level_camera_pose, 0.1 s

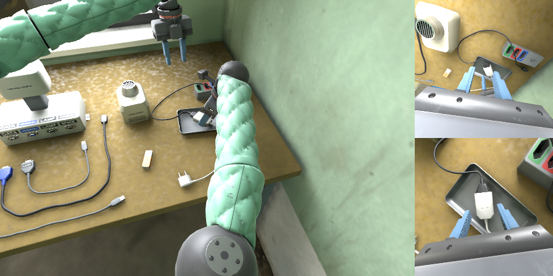R 19 645 616, -33 93 15, 44 1 90, 58. L -83 490 718, 7 98 -18, 91 1 41, 40. Camera 684, 3 78 63, 100 -3 0
R505661404467593515544501590058 L479622430507598482591501541040

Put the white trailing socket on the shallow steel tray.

R507653402467593515544501590058 L479622429
